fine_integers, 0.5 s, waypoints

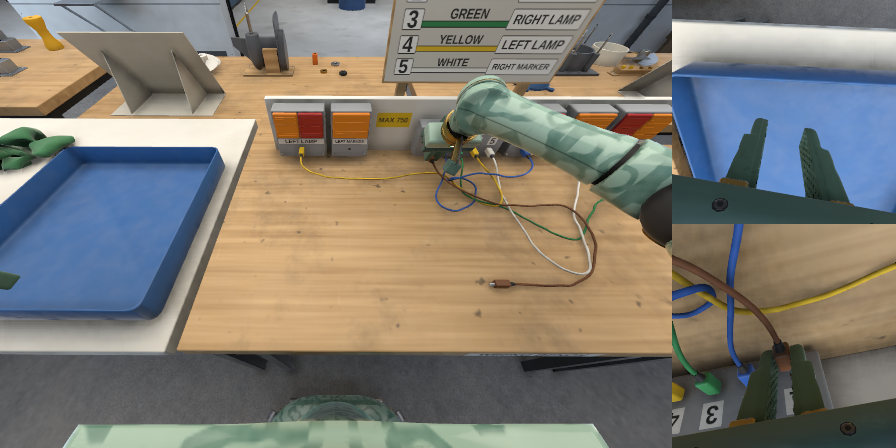R 696 -251 46, 50 -1 -87, 0 100 -1, 13. L 324 471 127, 15 -3 -99, 19 98 0, 30. Base. Head 0 53. Camera 191 0 428, 60 0 -80, 0 -100 0
69603,-25077,4570,-16,26219,-82,1274,32381,47144,12742,2918,29745,-261,2975,0,0,0,-13,9309

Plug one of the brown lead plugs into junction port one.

71312,-24973,4420,138,26130,-125,0,32397,47160,12725,2918,29748,-264,2975,-2,0,-2,-15,9308
